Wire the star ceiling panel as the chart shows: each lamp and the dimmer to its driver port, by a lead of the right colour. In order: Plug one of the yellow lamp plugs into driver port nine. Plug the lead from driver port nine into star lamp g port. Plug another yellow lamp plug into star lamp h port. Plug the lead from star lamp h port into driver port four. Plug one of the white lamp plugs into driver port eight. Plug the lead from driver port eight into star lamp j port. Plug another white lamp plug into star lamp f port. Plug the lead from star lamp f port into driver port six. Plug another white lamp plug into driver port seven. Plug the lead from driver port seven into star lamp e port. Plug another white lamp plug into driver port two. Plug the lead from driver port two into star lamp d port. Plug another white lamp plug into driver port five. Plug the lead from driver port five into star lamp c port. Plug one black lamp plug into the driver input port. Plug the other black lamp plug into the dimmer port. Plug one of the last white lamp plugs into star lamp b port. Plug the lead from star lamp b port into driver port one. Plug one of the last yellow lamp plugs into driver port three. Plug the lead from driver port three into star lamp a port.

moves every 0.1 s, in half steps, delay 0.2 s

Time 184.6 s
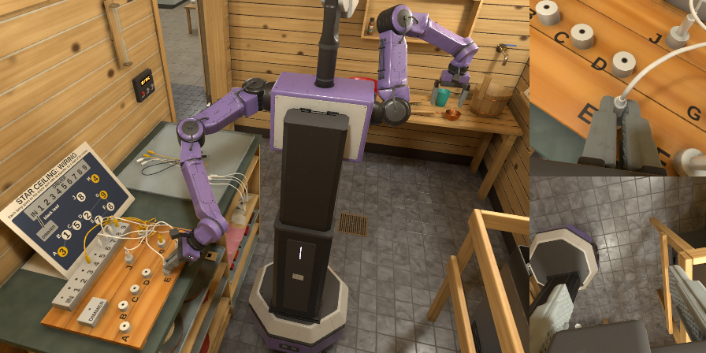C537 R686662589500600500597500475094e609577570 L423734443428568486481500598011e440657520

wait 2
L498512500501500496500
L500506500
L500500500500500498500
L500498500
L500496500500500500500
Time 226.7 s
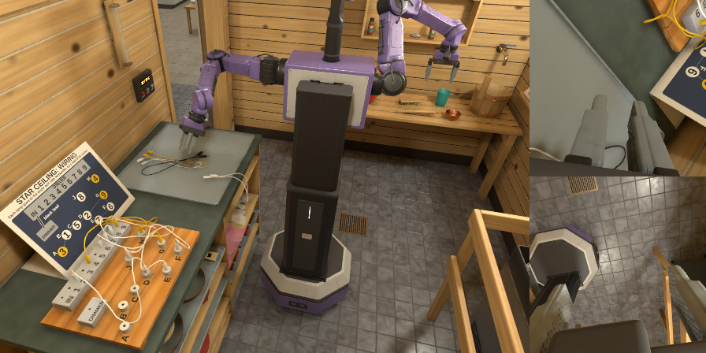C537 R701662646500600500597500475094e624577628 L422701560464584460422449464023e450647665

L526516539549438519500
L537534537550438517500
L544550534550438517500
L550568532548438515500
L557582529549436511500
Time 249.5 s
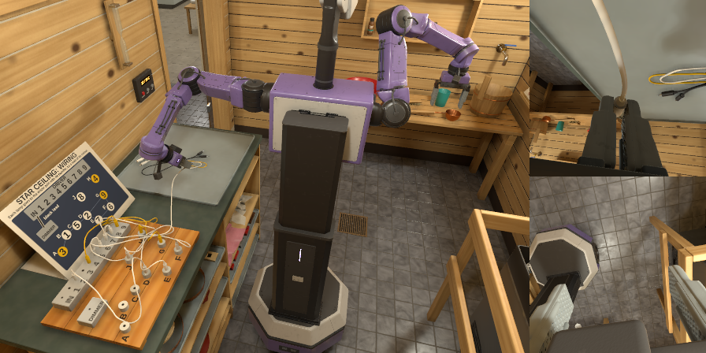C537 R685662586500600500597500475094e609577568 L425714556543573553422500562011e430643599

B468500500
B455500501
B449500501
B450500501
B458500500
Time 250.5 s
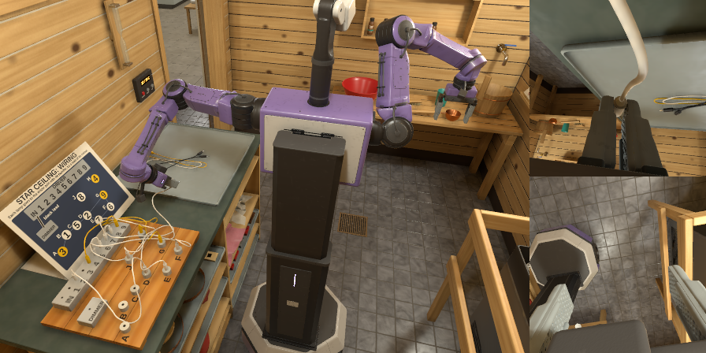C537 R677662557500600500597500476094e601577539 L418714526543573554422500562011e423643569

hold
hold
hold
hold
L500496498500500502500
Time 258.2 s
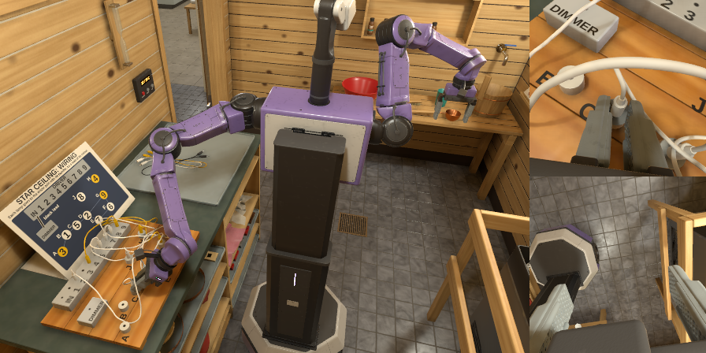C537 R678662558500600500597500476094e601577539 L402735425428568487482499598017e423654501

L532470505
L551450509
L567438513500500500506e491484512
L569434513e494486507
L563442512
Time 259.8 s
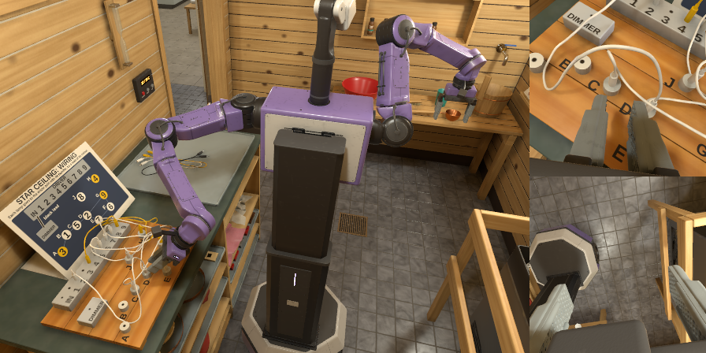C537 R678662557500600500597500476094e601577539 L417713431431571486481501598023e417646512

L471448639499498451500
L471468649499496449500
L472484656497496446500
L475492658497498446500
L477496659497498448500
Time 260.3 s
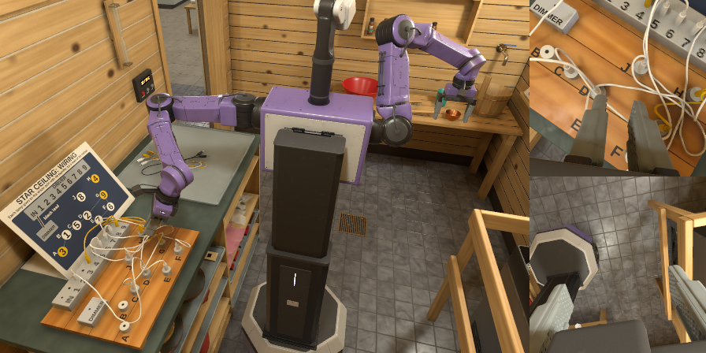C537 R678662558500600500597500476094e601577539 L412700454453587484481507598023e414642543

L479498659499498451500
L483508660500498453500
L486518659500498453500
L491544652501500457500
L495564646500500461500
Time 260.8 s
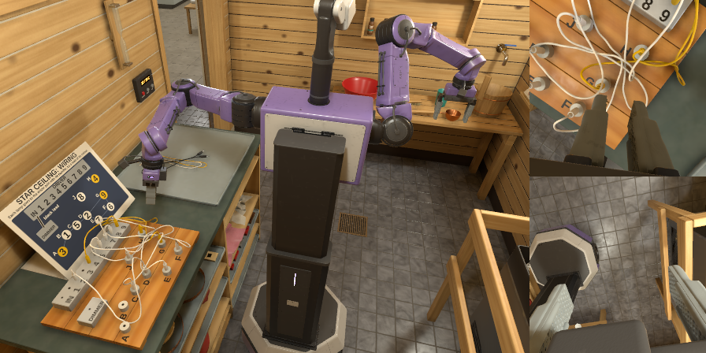C537 R678662558500600500597500476094e601577539 L407700490490598482483516597023e433646583

L499566645503500466500
L502552650503500466500
L506532657505498468500
L510514662506498471500
L517504664508500475500
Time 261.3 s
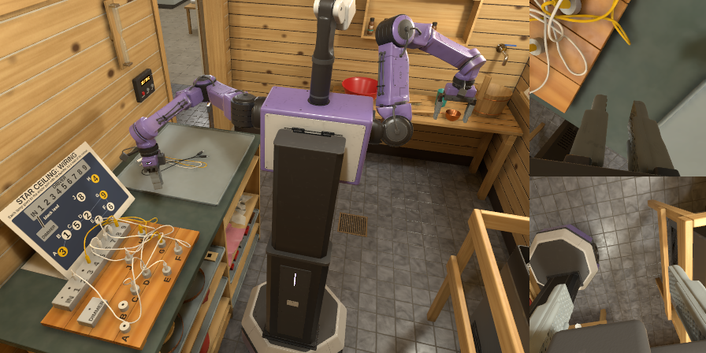C537 R678662558500600500597500476094e601577539 L406710517513598483487519597023e447648595

L521500664509500477500
L527500666510500482500e571474530
L531498665510500484500e568476525
L538498664511500488500e571480522
L542498663512500490500e572480518
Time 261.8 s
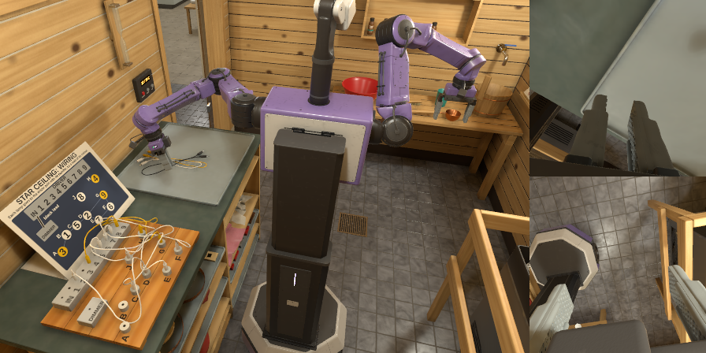C537 R678662558500600500597500476094e601577539 L409712550531594487490517598023e461643602

L546502662514500493500e572488516
L549506660515500495500e573496512
L552520657515500499500
L551538650514500501500
L549566640514500501500
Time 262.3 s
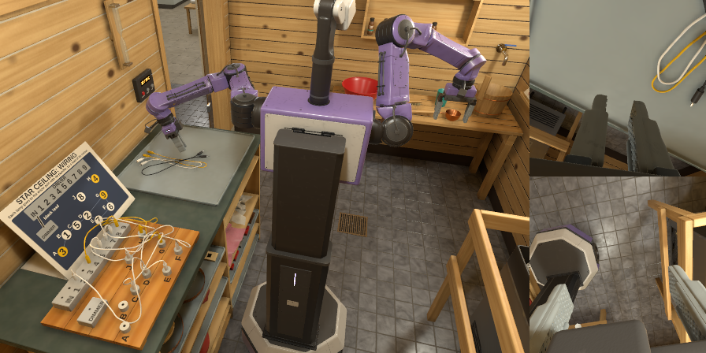C537 R678662558500600500597500476094e601577539 L418712587537593495491509599023e479641607

L545586622514498501500e544568495
L534588589e530572492
L522576558508498502500
L510548529506500501500
L503524513
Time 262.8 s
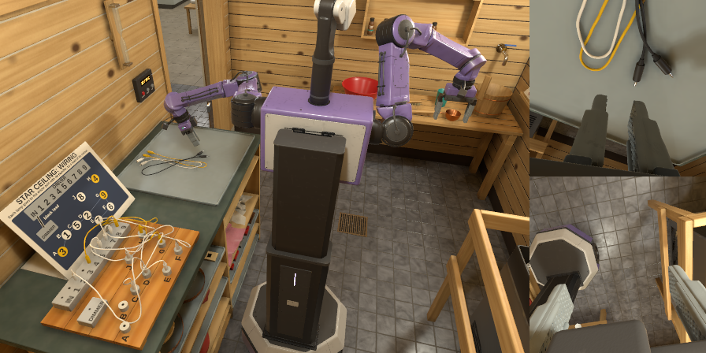C537 R678662558500600500597500476094e601577539 L427724611536593501491502600023e488650606

hold
hold
hold
L502516502501498488500
L505532503504496474500
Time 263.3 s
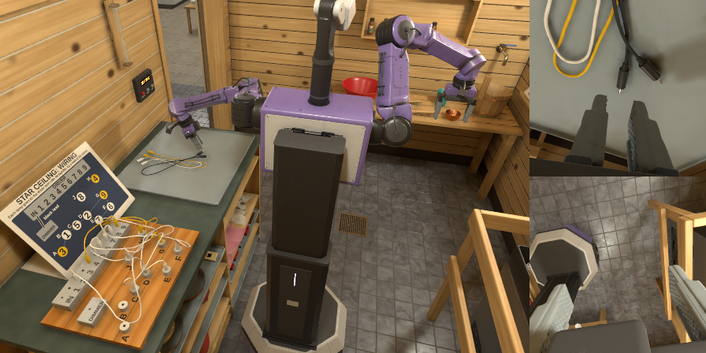C537 R678662558500600500597500476094e601577539 L428731614536593504491500600023e489655605

L507540504504496462500
L507536504505496460500
L507530506505496460500
L507528504506496464500
L505530503504496470500
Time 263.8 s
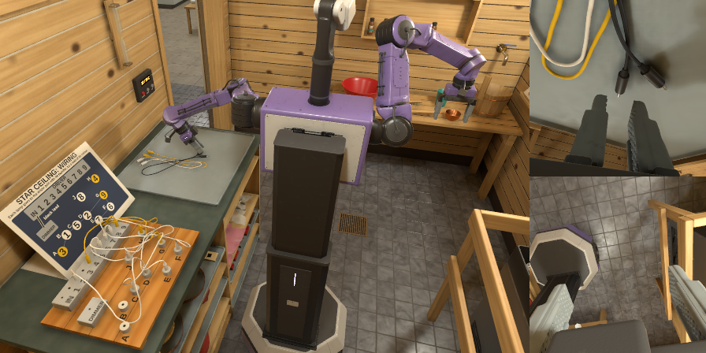C537 R677662558500600500597500476094e601577539 L429737615556583507488500599023e475656604

L503532503503498478500
L502532502
L500528500
L500518500
hold
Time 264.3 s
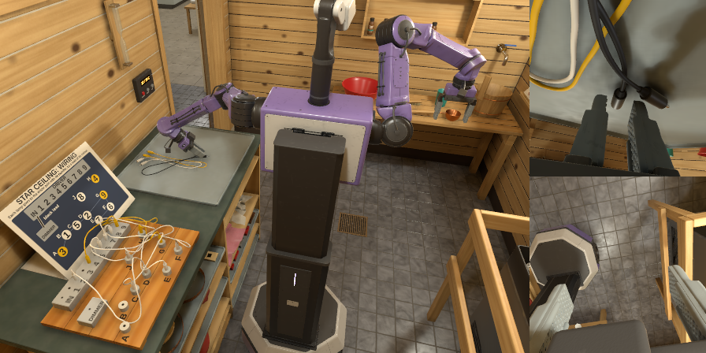C537 R677662558500600500597500476094e601577539 L430744616568573509487500599023e465661601

hold
L500502500500500500477
hold
hold
hold
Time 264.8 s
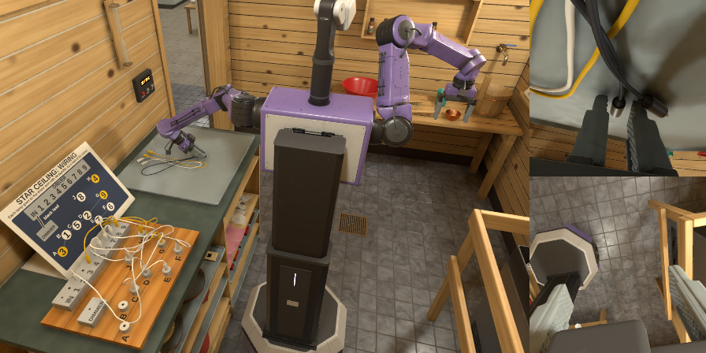C537 R678662557500600500597500476094e601577539 L430745616568573509487500599011e464661600

hold
hold
L502484500
L502462500
L500426500e515448518
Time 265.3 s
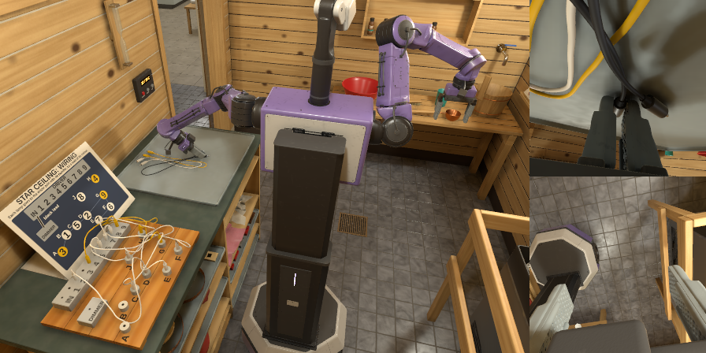C537 R678662557500600500597500476094e601577539 L430745616568573509487500599011e464661600

L500398500e520426519
L502378498500500500500
L502374498
L500394498
L500420498
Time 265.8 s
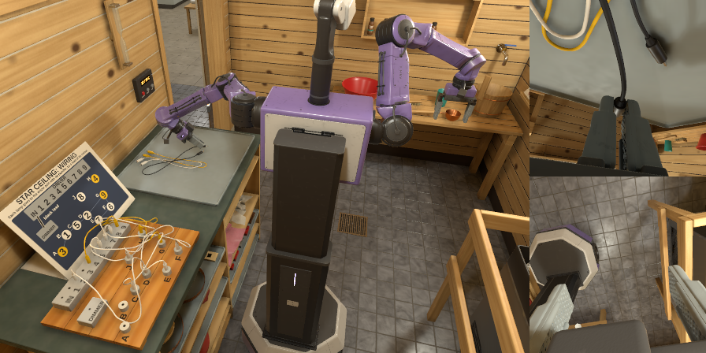C537 R678662558500600500597500476094e601577539 L430727616567574510487499599011e467650604

L500452500
L500476500
hold
hold
hold
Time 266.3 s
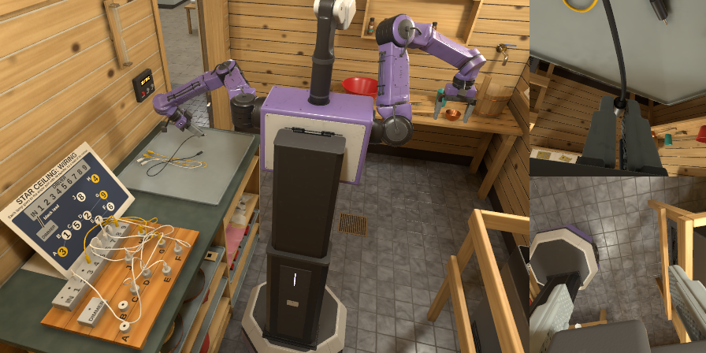C537 R678662558500600500597500476094e601577539 L430714616567573509487500599011e469637605

B499500500
B491500500
B476500500
B461500500
B451500500
B449500500
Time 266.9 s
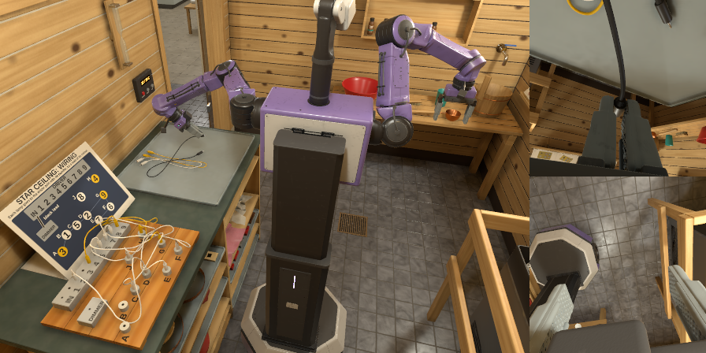C537 R677663555500600499597500476094e600577534 L430715613567574508487500599011e467637600

B454500500
B466500500
B482500500
hold
hold
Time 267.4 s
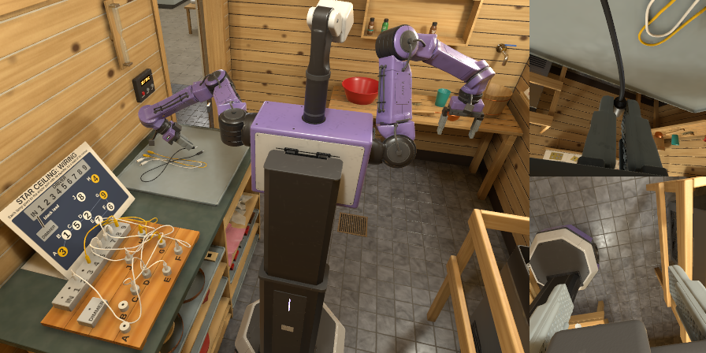C537 R670661528500600501597500476094e594577510 L423714586567573510487499599011e461637576

hold
hold
hold
hold
hold
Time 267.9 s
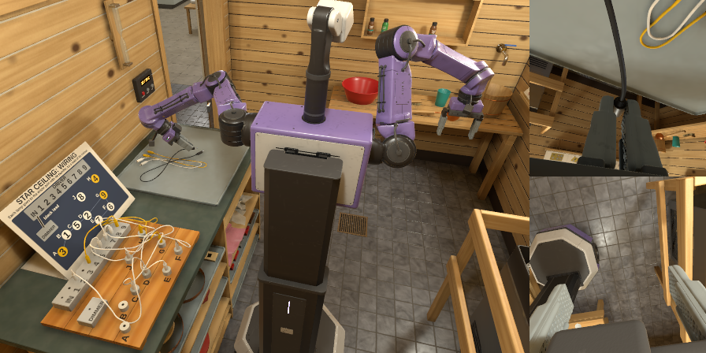C537 R670662529500600500597500476094e594577510 L423714587567573509487500599011e461637576

hold
hold
hold
hold
hold
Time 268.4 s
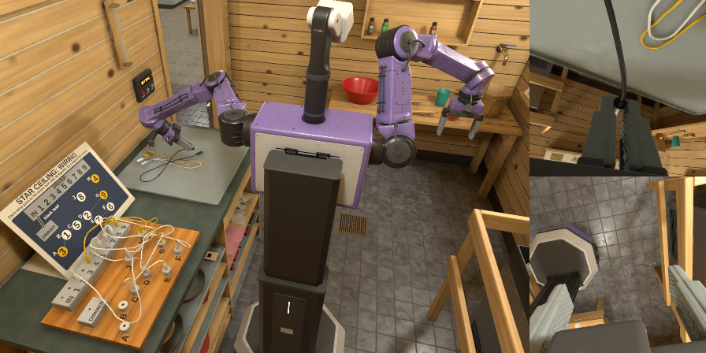C537 R670662529500600500597500476094e594577510 L423714587567573509487500599011e461637576

L496492483501500504500
L488484461502502511500
L475484419504502521500
L464488384506504528500e512482501
L455494359507504534500e510496502
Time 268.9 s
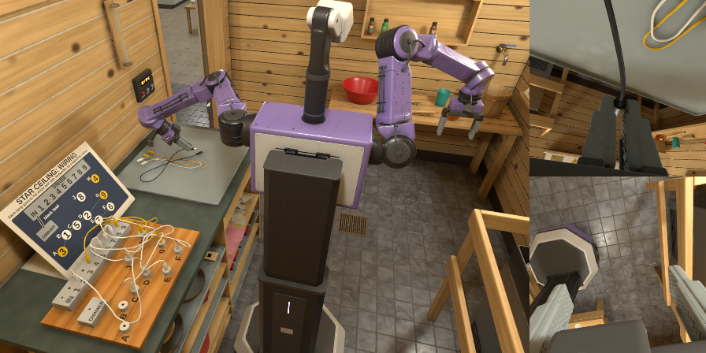C537 R670662529500600500597500476094e594577510 L422713583565576510487498599011e463635576

L453496350506506538500
L452498346506506540500
L452500344504506540500
L450500344504506540500e465514492
L450500344504508540500e452518487
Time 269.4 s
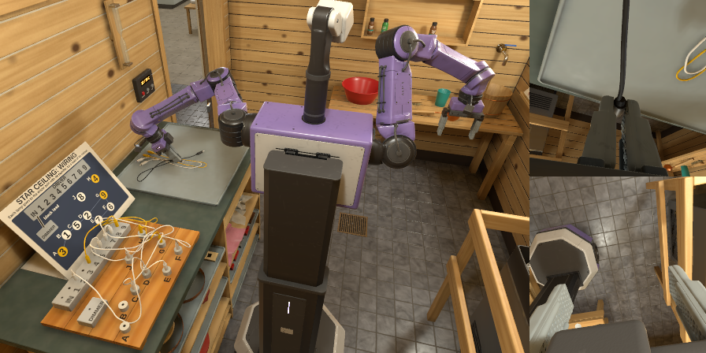C537 R670662529500600500597500476094e594577510 L413712555544589513491490599011e461634576

L450500344504508540500e439518480
L452494344504508540500e426512472
L455470353502506537500
L457442361502506535500
L458430366501506535500
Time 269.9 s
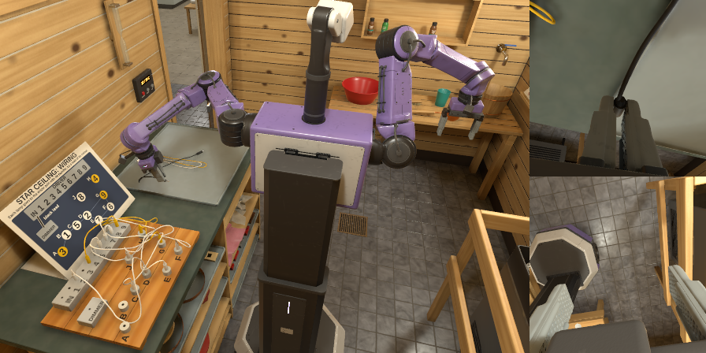C537 R670662529500600500597500476094e594578510 L403711523519597514499485599011e449636571

L458436364501506535500
L458458358500506537500
L455478351502506539500
L452492346502506539500
L450498344499506541500
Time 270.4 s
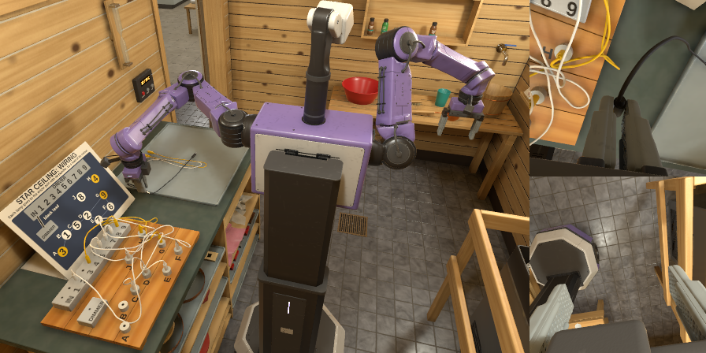C537 R671662529500600500597500476094e594578510 L395700498497599516507485599011e435632563

L450500344499504541500
L452502344499504543500
L452502344499506543500
L452504344499506543500
L450510346497506540500
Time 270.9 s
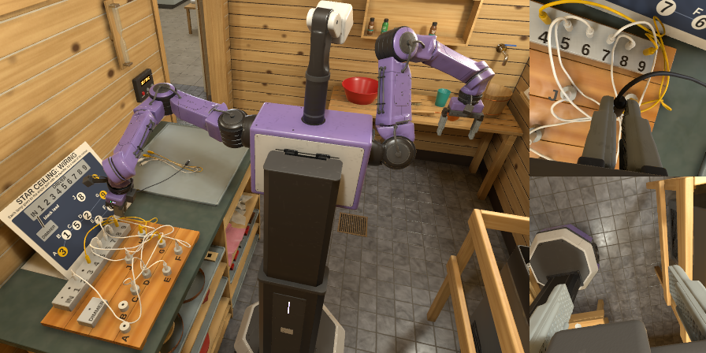C537 R670662529500600500597500476094e594578510 L384700464468593517516487598011e412637533

L452518346497504540500
L451526348497504540500
L453536352497502542500
L456556363498502538500
L461574379499502534500
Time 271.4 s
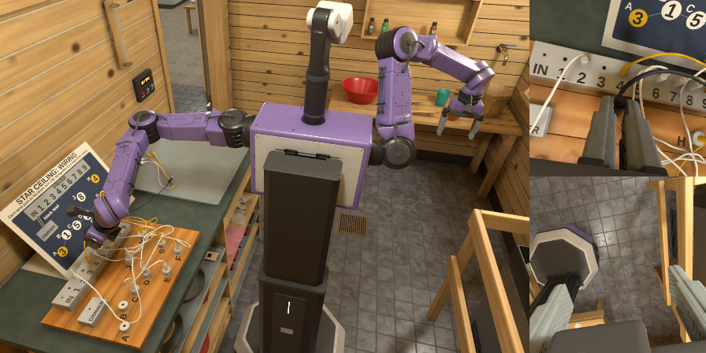C537 R670662529500600500597500476094e594578510 L375702435447583518522493597011e407645508

L471576408498500528500
L479564438498500520500
L488540469
L492518488499498506500
hold
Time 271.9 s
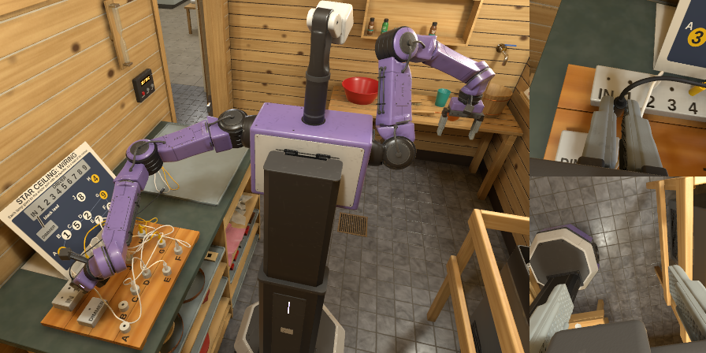C537 R670662529500600500597500476094e594578510 L368715412431570519525499597011e412655482

hold
hold
hold
L474500507
L450502514
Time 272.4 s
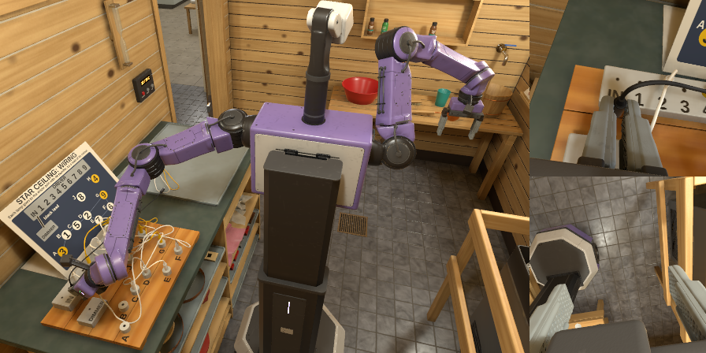C537 R670662529500600500597500476094e594578510 L367718410429568518524500597011e412656481

L435504518
L437506517
L444508514
L454512512
L467518509
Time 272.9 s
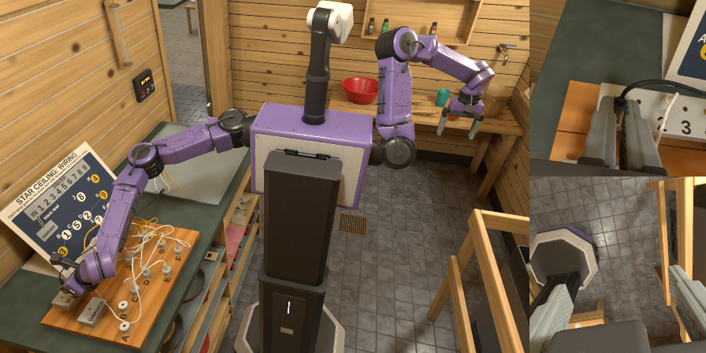C537 R670662529500600500597500476094e594578510 L358718413429568518525500597011e412656481

L480524506
L489530502
L496534501
L498530502
L500524500
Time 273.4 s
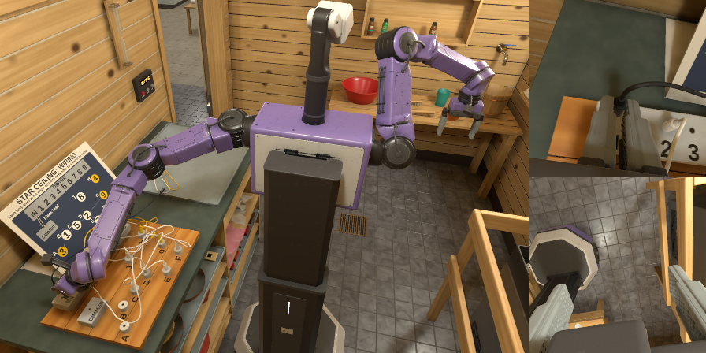C537 R670662529500600500597500476094e594578510 L352722414429568518525500597011e413657480

L502518500
L502516500
L500516500
L500516500
hold
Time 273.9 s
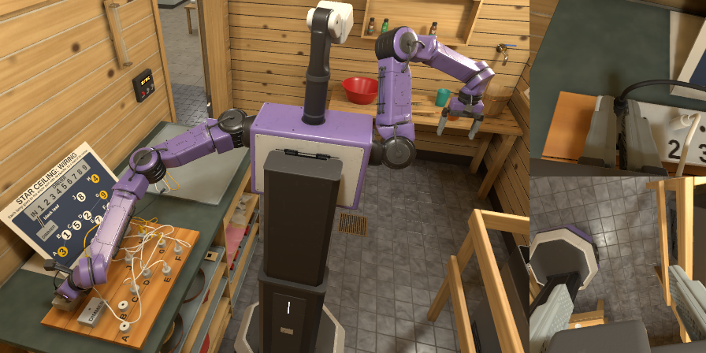C537 R670662529500600500597500476094e594578510 L351728414429568518524500597011e414659479

L500510502
hold
hold
hold
hold
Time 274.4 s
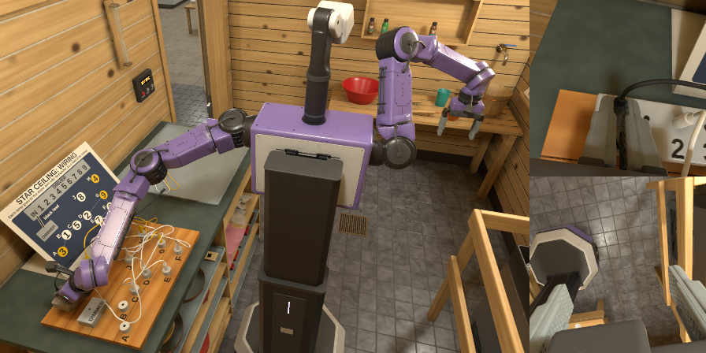C537 R671662529500600500597500476094e594578510 L351729414429568518524500597011e414660478

L500510502
L498516502500500498500
L498524502501500496500
L498530502
L498530502
L496526501
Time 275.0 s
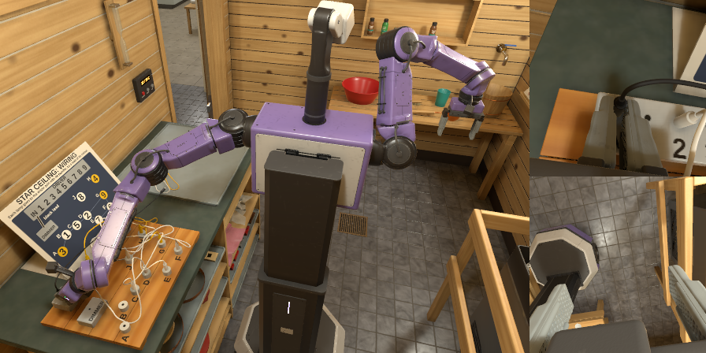C537 R671662529500600500597500476094e594578510 L351730414428568518524501597011e415660478

L498520502499500494500
hold
hold
hold
L498512502501500496500
